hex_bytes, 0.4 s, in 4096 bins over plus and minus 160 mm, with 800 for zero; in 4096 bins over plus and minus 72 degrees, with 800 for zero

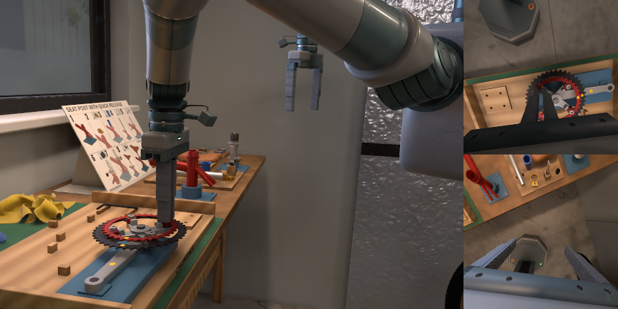R 225 70 1250, 0 100 0, 68 0 73, 128. L -118 262 746, 0 100 0, -23 0 -97, 10. Camera 1158, 1 18 98, 100 -4 0

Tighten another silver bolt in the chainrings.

8028038018008008000007FD8048017FF7F396DCD3
